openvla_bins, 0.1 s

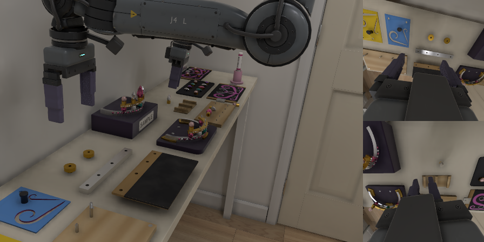R -25 -125 1162, -21 92 33, 18 -29 94, 26. L -215 -28 691, -8 92 38, 33 -34 88, 94. Base. Camera 1247, 8 -92 -38

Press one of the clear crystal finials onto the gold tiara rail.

124 128 142 130 138 124 71 128 128 128 128 128 128 255 128 128 128
